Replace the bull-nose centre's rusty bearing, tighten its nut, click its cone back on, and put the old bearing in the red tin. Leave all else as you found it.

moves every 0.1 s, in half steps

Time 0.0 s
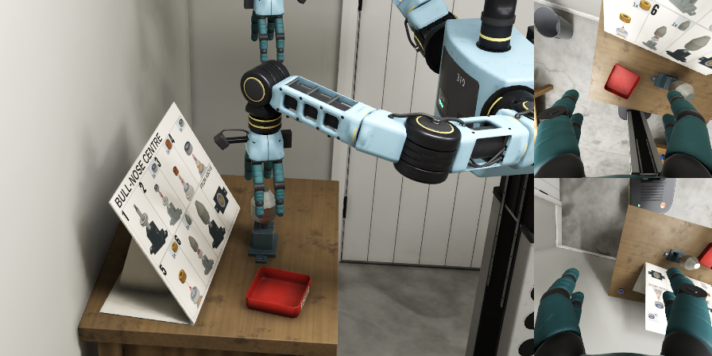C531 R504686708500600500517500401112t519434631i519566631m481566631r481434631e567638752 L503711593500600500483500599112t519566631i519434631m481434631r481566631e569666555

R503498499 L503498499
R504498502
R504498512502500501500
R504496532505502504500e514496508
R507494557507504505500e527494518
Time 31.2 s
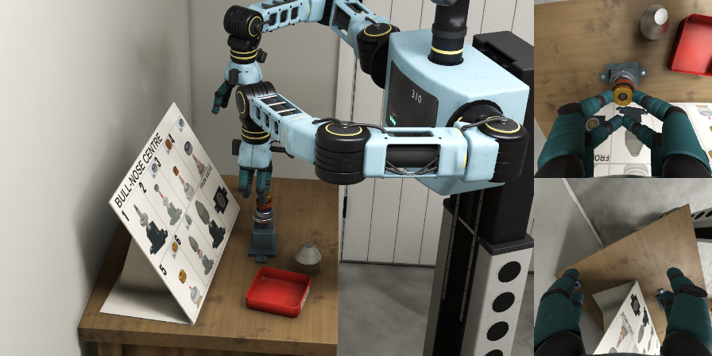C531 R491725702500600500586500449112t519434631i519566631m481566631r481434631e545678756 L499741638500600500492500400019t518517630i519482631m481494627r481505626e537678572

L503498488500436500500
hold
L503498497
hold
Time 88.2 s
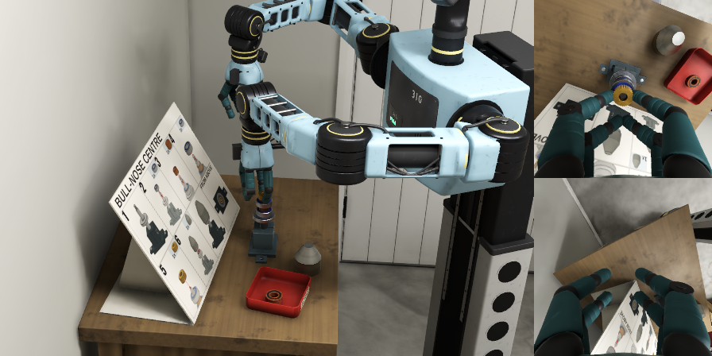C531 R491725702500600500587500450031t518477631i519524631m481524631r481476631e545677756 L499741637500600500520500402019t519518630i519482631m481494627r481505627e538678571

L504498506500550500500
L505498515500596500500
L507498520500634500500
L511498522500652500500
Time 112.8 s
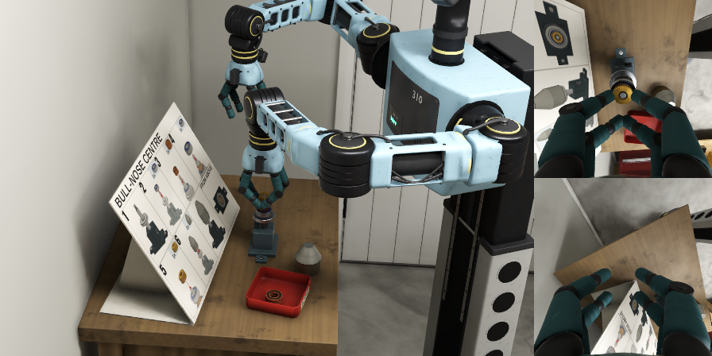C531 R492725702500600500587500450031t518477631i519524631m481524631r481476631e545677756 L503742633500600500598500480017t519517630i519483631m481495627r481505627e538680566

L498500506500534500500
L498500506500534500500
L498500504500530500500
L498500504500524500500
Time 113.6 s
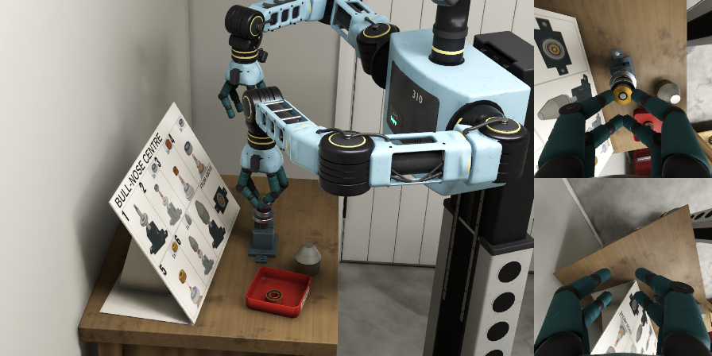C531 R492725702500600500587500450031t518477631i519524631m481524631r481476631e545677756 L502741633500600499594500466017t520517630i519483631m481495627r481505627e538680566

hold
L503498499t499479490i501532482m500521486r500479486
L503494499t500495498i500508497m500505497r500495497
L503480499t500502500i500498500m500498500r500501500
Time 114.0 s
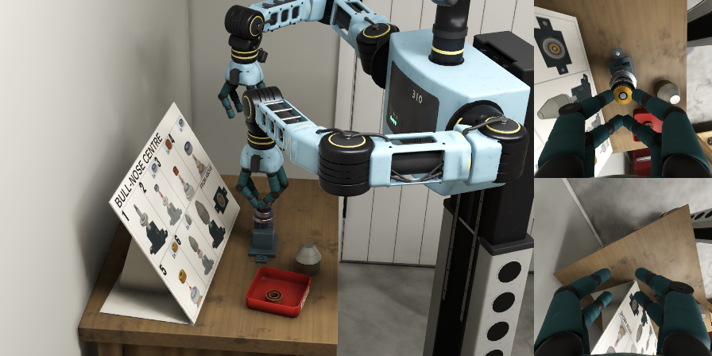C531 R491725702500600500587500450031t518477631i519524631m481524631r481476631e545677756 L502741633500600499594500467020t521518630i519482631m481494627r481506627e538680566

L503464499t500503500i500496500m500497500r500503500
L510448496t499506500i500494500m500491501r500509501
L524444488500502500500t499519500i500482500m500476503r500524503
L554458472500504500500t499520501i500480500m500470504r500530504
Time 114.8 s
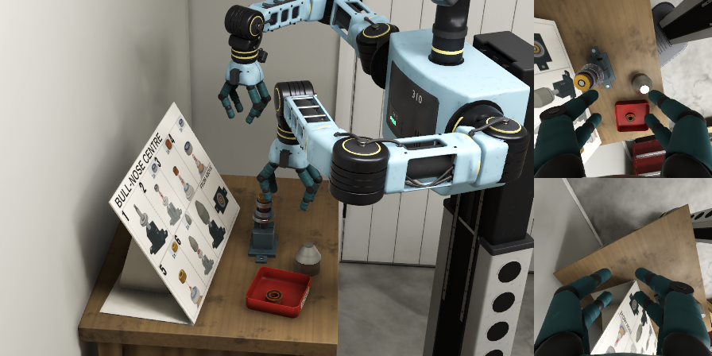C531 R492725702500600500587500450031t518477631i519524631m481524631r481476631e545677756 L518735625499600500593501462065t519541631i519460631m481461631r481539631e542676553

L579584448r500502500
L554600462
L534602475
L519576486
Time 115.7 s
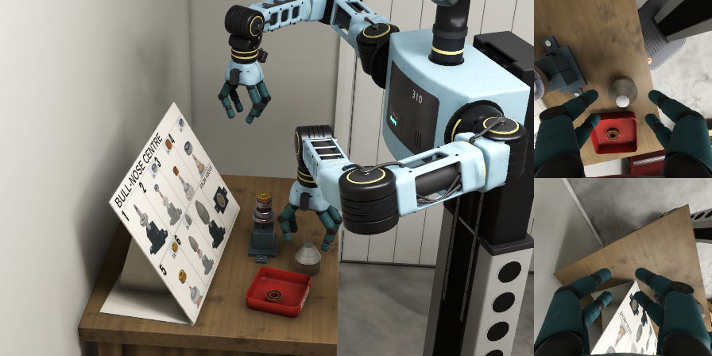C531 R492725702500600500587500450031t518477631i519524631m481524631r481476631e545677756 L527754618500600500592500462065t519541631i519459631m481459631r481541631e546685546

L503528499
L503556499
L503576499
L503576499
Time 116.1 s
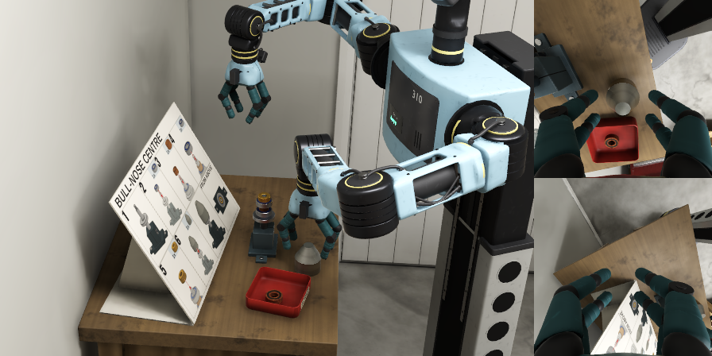C531 R492725702500600500587500450031t518477631i519524631m481524631r481476631e545677756 L527761619501600500592499462065t519541631i519459631m481459631r481541631e546688546

L503564499
L503550499
L503532499
hold
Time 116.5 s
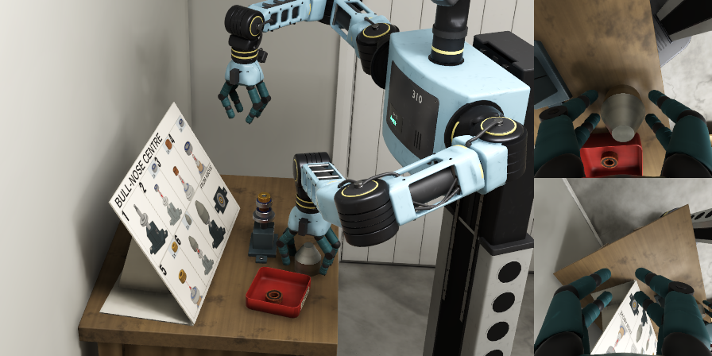C531 R491725702500600500587500450031t518477631i519524631m481524631r481476631e545677756 L527770619500600500592499462065t519541631i519459631m481459631r481541631e546693548

hold
hold
hold
Lt500494500i500506500m500506500r500494500
Lt500488500i500512500m500512500r500488500
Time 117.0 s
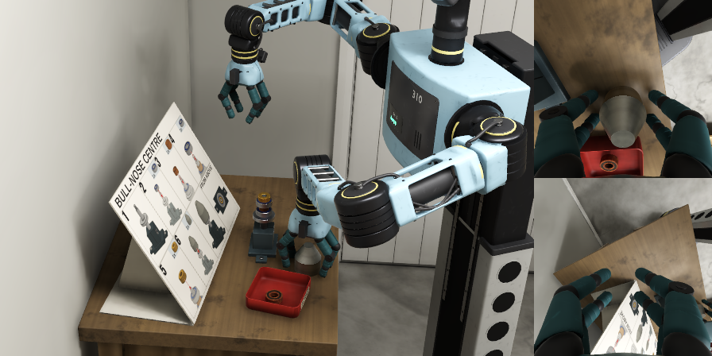C531 R491725702500600500587500450031t518477631i519524631m481524631r481476631e545677756 L527770619500600500592500462063t519540631i519460631m481460631r481540631e546693548

Lt500488500m500512500r500488500
Lt500488500i500512500m500512500r500488500
Lt500488500i500512500m500512500r500488500
Lt500495499i500509498m500509498r500491498
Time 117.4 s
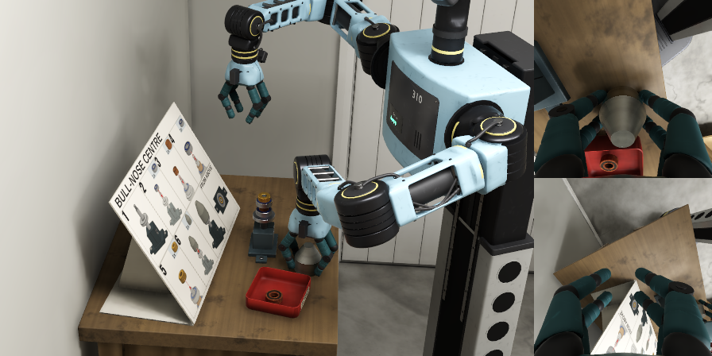C531 R492725702500600500587500450031t518477631i519524631m481524631r481476631e545677756 L527770619500600500592500462039t519527632i519472632m481471632r481528632e546693548

Lt500483494i500529489m500529489r500472490
Lt499471486i500545475m500545475r500457476
L503494499t499468484i500547471m500548471r500453471
L503462499t499469485r500454472
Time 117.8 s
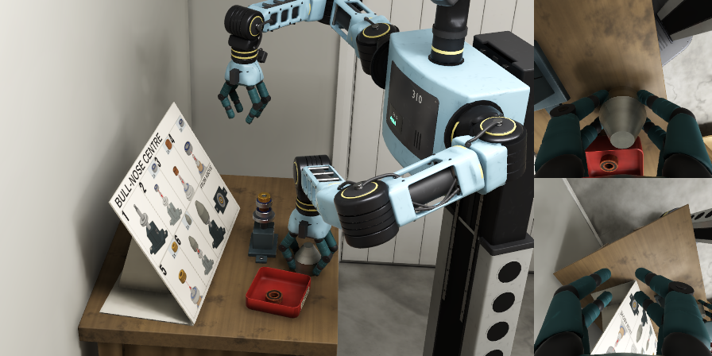C531 R491725702500600500587500450031t518477631i519524631m481524631r481476631e545677756 L527770618500600500592500462035t519525630i519474631m481473631r481526631e546693548

L499428502t499470486
L493396506
L489380511
L480374518
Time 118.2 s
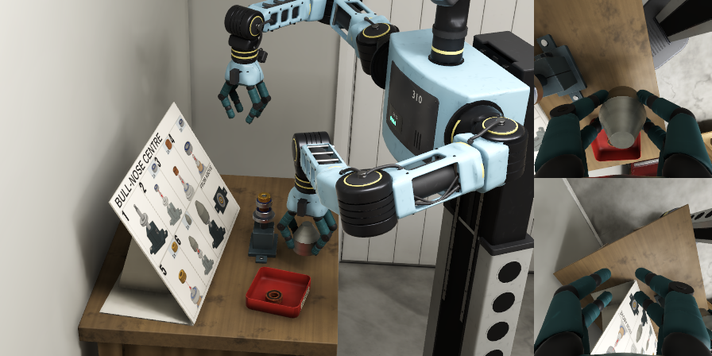C531 R491725702500600500587500450031t518477631i519524631m481524631r481476631e545677756 L526755620500600500592500462034t520525630i519474631m481473631r481526631e546687547

L470374527
L456380538
L443390550
L427414563
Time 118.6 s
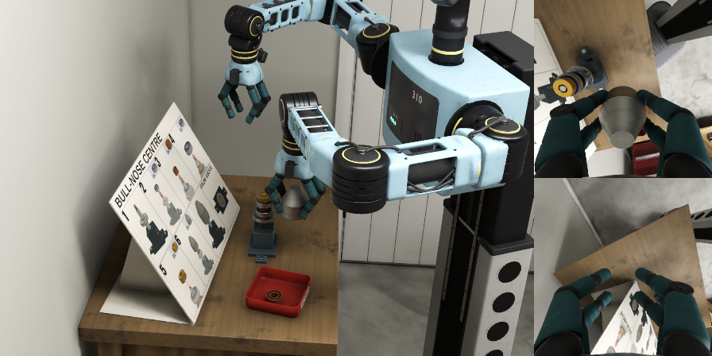C531 R491725702500600500587500450031t518477631i519524631m481524631r481476631e545677756 L518737626500600500592500462034t520525630i519474631m481473631r481526631e543679552

L417442572
L419480571
L433508559
L456516538
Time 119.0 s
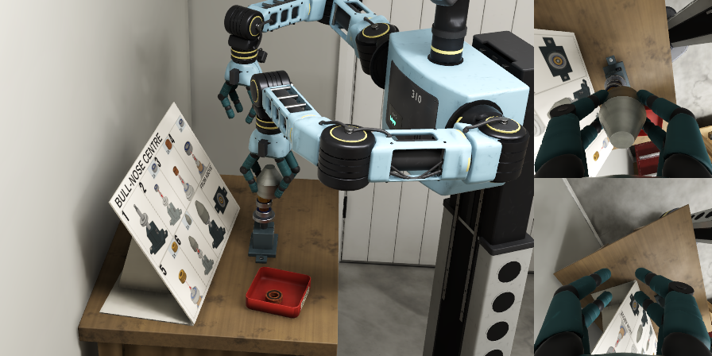C531 R491725702500600500587500450031t518477631i519524631m481524631r481476631e545677756 L506734636501600499592498462034t520525630i519474631m481473631r481525631e538677566

hold
L494504504
hold
L503498499
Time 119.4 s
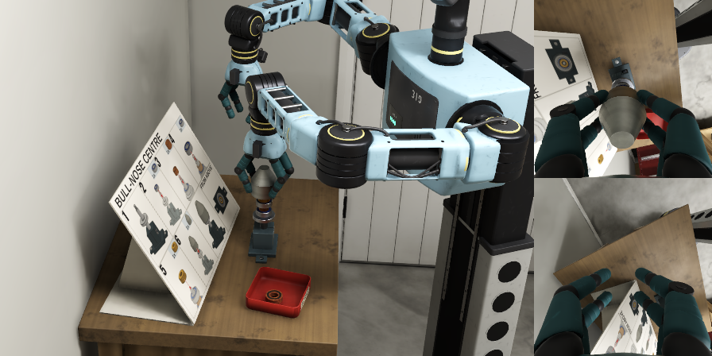C531 R492725702500600500587500450031t518477631i519524631m481524631r481476631e545677756 L504736638500600500592500462034t520525630i519474631m481473631r481526631e538678569

hold
L503498499
L503506499
L504516500
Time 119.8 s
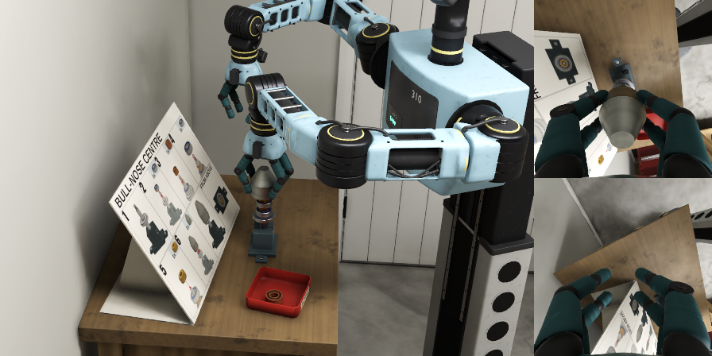C531 R491725702500600500587500450031t518477631i519524631m481524631r481476631e545677756 L504737638500600500592500462034t520525630i519474631m481473631r481526631e538678569

L504528500
L503534499
L503538499
L503538497
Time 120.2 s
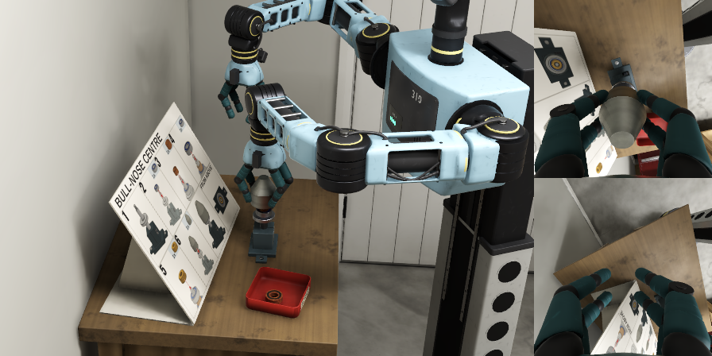C531 R491725702500600500587500450031t518477631i519524631m481524631r481476631e545677756 L504743638500600500592500462034t520525630i519474631m481473631r481526631e538681570

L505536498
L504532500
L503528499
L503522499
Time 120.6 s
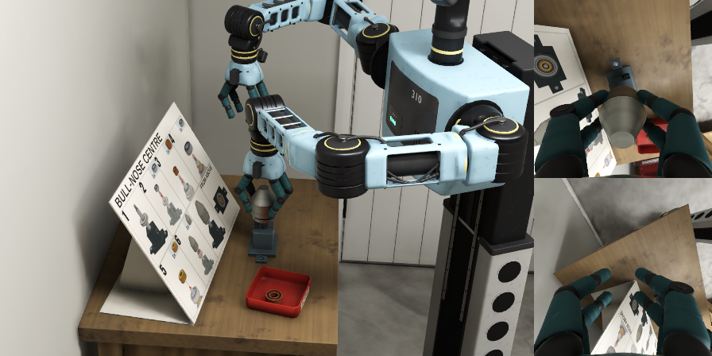C531 R491725702500600500587500450031t518477631i519524631m481524631r481476631e545677756 L504748638500600500592500462034t520525630i519474631m481474631r481526631e538684570

L503518499
L503516499
L503518499
L503522499
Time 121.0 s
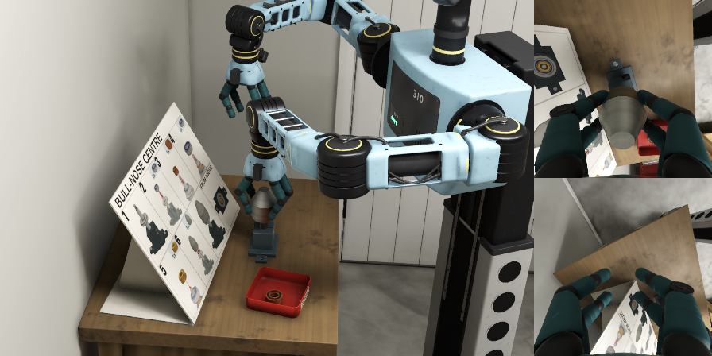C531 R492725702500600500587500450031t518477631i519524631m481524631r481476631e545677756 L504749638500600500592500462034t520525630i519474631m481474631r481525631e538684570

hold
hold
hold
L503508499t499484495i500526490m500526490r500474490
L503496499t500499500i500499500m500499500r500499500
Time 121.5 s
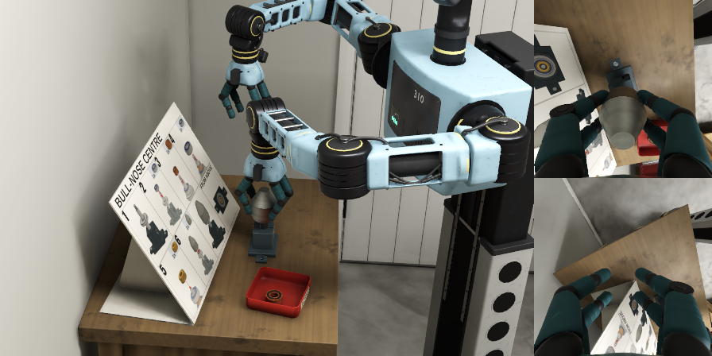C531 R492725702500600500587500450031t518477631i519524631m481524631r481476631e545677756 L504749638500600500592500462035t520525630i519474631m481474630r481526631e538684570

L503492499t500502500i500498500m500498500r500502500
Lt500503500i500496500m500496500r500504500
Lt500510500i500490500m500490500r500510500
Lt499517501i500483500m500483500r500517500
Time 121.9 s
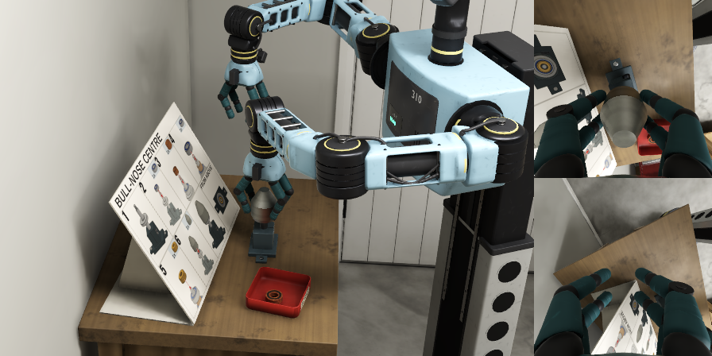C531 R491725702500600500587500450031t518477631i519524631m481524631r481476631e545677756 L504749638500600500592500462045t520531630i519469631m481469631r481531631e538684570

Lt499516501i500486500m500487500r500516500
L503492497t499507500i500493500m500493500r500508500
L503462499t499500500r500501500
L503426499
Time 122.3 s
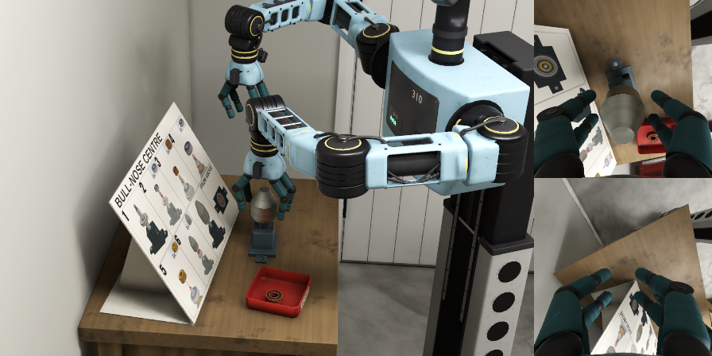C531 R491725702500600500587500450031t518477631i519524631m481524631r481476631e545677756 L504747638500600500592500462071t519544631i519457631m481457631r481545631e538683570

L504394495
L510384487500496500500
L527394461500490500500
L544412434500482500500
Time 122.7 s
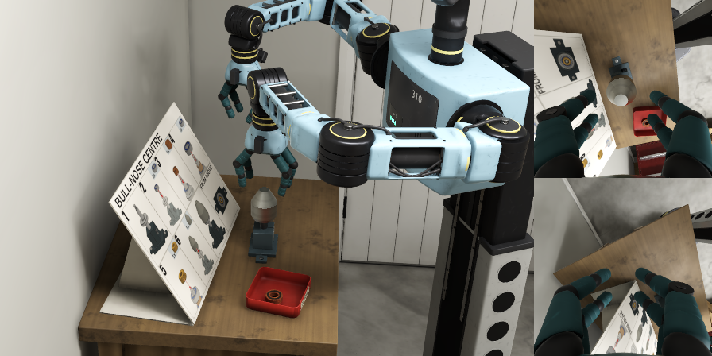C531 R492725702500600500587500450031t518477631i519524631m481524631r481476631e545677756 L505731636500600500593500463070t518543631i519457631m481457631r481543631e538676567

L559436403500476500500
L569456383498470499500
L577470374499468497500
L576478376499468497500
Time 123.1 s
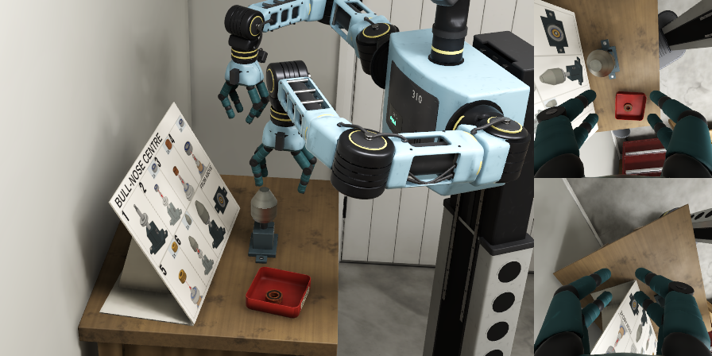C531 R491725702500600500587500450031t518477631i519524631m481524631r481476631e545677756 L514722620499600501597501477070t518543631i519457631m481457631r481543631e545672549

L558486409499476497500
L536492448
hold
hold
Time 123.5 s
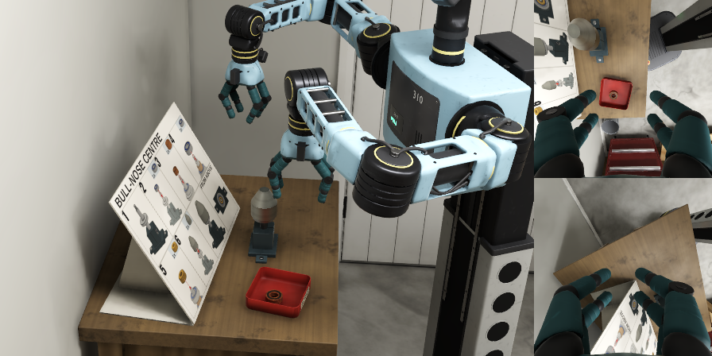C531 R492725702500600500587500450031t518477631i519524631m481524631r481476631e545677756 L521720609499600501599501487070t518543631i519457631m481457631r481543631e551671539

hold
hold
hold
hold
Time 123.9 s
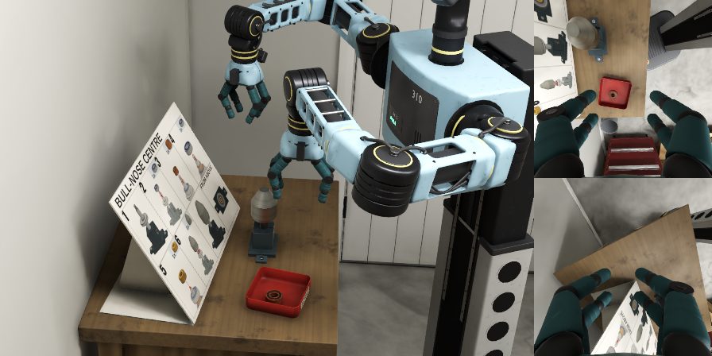C531 R491725702500600500587500450031t518477631i519524631m481524631r481476631e545677756 L521720609500600500599500487070t518543631i519457631m481457631r481543631e551671539

hold
hold
hold
hold
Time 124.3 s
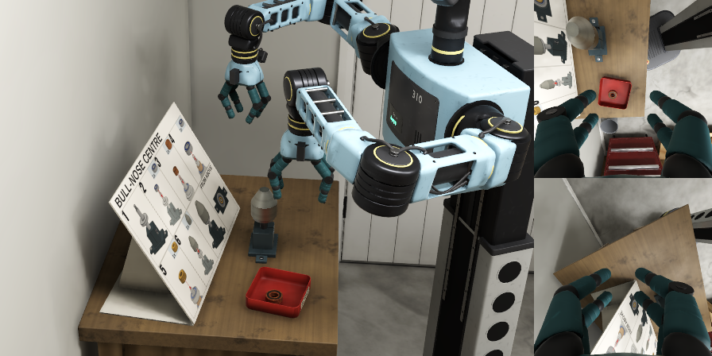C531 R491725702500600500587500450031t518477631i519524631m481524631r481476631e545677756 L521720609500600500599500487070t518543631i519457631m481457631r481543631e551671539

hold
hold
hold
hold
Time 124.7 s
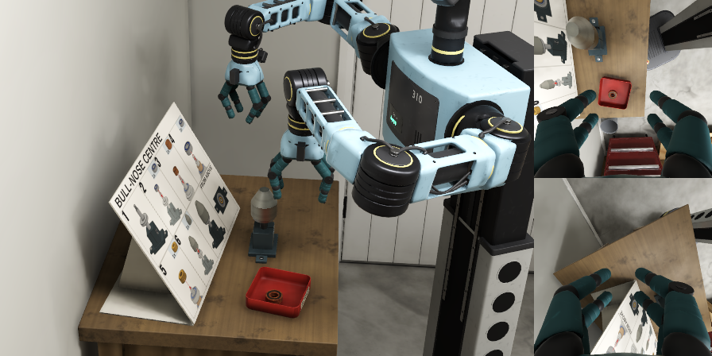C531 R492725702500600500587500450031t518477631i519524631m481524631r481476631e545677756 L521720609500600500599500487070t518543631i519457631m481457631r481543631e551671539

done
